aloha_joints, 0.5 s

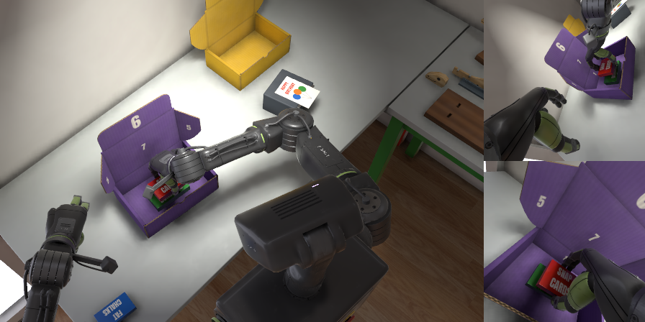R joints 73 20 -77 104 40 -93 77, 504 -11 70, 0 0 -100, 100 -1 0, 53, tips 15 10 125, 24 78 125, 6 78 125, -10 43 56, -22 41 51. L joints 93 76 -80 123 80 -49 3, 474 241 198, 35 0 -94, -67 70 -25, 76, tips 15 -1 125, 24 -92 125, 6 -92 125, -10 -40 66, -21 -39 60. Torso joints 281. Base. Camera -113 264 1234, 39 -35 -85, -66 -75 0
[1.616, 1.331, -1.403, 2.149, 1.397, -0.850, 0.059, 0.79, 0.015, -0.001, 0.125, 0.024, -0.092, 0.125, 0.006, -0.092, 0.125, -0.010, -0.040, 0.066, -0.021, -0.039, 0.060, 1.282, 0.346, -1.341, 1.812, 0.693, -1.632, 1.346, 0.55, 0.015, 0.010, 0.125, 0.024, 0.078, 0.125, 0.006, 0.078, 0.125, -0.010, 0.043, 0.056, -0.022, 0.041, 0.051, 0.281, 0.000, 0.000, 0.000]

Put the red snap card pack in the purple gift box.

[1.616, 1.330, -1.402, 2.147, 1.399, -0.851, 0.057, 0.79, 0.015, -0.002, 0.125, 0.024, -0.092, 0.125, 0.006, -0.091, 0.125, -0.010, -0.040, 0.066, -0.021, -0.039, 0.060, 1.236, 0.346, -1.395, 1.786, 0.638, -1.574, 1.377, 0.40, 0.016, 0.017, 0.124, 0.023, 0.075, 0.125, 0.006, 0.075, 0.124, -0.010, 0.043, 0.056, -0.022, 0.042, 0.051, 0.280, 0.000, 0.000, 0.000]
